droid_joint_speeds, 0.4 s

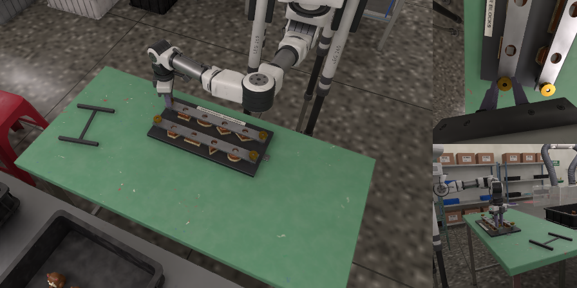R joints 13 95 94 108 -94 -85 141, 430 -437 69, 0 2 -100, 99 15 1, 28. Torso joints 614. Base. Camera 1264 -103 1023, -57 -11 -81, -19 98 0

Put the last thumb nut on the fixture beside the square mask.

[-0.01, -0.02, -0.01, 0.02, 0.03, -0.01, 0.78, 0.61, 0.000, 0.000, 0.000, 0.000]
